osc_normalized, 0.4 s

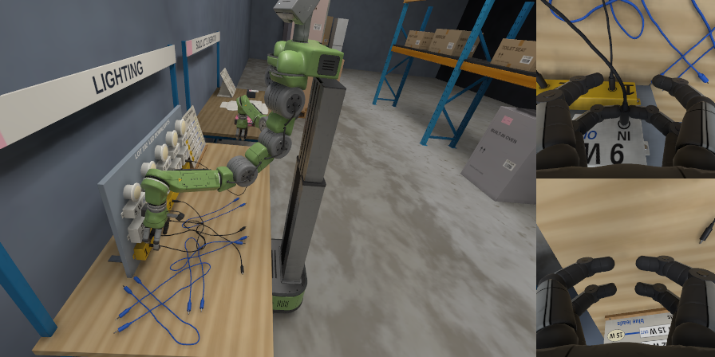R 271 -484 919, 0 0 -100, 18 98 0, 22, tips 18 -19 131, 18 19 131, -18 19 131, -18 -20 131. L 505 458 920, 14 0 -99, -1 100 0, 58, tips 19 39 142, 18 -35 144, -18 -12 129, -18 10 129. Base. Camera 172 1117 1636, -6 -84 -54, -100 1 10

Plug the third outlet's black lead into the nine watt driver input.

[-0.003, 0.001, 0.001, 0.000, 0.000, 0.000, 0.65, 0.000, 0.000, 0.000, 0.000, 0.000, 0.000, 0.000, 0.000, 0.000, 0.000, 0.000, 0.000, 0.051, 0.001, 0.016, 0.000, 0.000, 0.000, 0.09, 0.000, 0.000, 0.000, 0.000, 0.000, 0.000, 0.000, 0.000, 0.000, 0.000, 0.000, 0.000, 0.000, 0.000, 0.000]
